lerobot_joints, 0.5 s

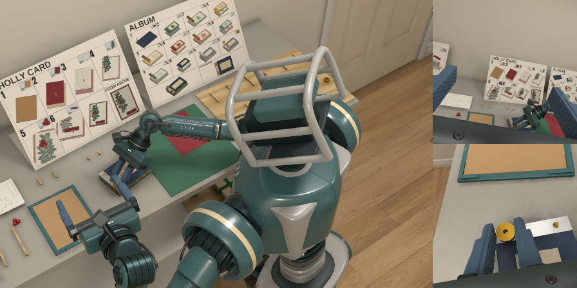R joints 47 5 -45 65 -111 68 -52, 542 81 872, 6 71 -70, 100 -8 1, 23. L joints 8 59 78 138 -76 87 18, 271 359 1327, 93 -35 -7, -35 -94 1, 110. Torso joints 413. Base. Camera -358 760 2287, 40 -52 -75, -78 -62 1
{"right_j1.pos": 47.0, "right_j2.pos": 4.7, "right_j3.pos": -44.9, "right_j4.pos": 65.5, "right_j5.pos": -111.3, "right_j6.pos": 68.3, "right_j7.pos": -51.9, "right_grip.pos": 21, "left_j1.pos": 7.9, "left_j2.pos": 59.5, "left_j3.pos": 78.2, "left_j4.pos": 138.2, "left_j5.pos": -75.6, "left_j6.pos": 87.2, "left_j7.pos": 17.5, "left_grip.pos": 100, "t1.pos": 413.3, "forward.pos": 0.0, "left.pos": 0.0, "turn_left.pos": 0.0}

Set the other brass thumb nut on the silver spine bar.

{"right_j1.pos": 46.9, "right_j2.pos": 6.3, "right_j3.pos": -44.6, "right_j4.pos": 68.4, "right_j5.pos": -111.3, "right_j6.pos": 69.3, "right_j7.pos": -50.0, "right_grip.pos": 31, "left_j1.pos": 7.9, "left_j2.pos": 59.5, "left_j3.pos": 78.2, "left_j4.pos": 138.2, "left_j5.pos": -75.6, "left_j6.pos": 87.2, "left_j7.pos": 17.6, "left_grip.pos": 100, "t1.pos": 413.3, "forward.pos": 0.0, "left.pos": 0.0, "turn_left.pos": 0.0}
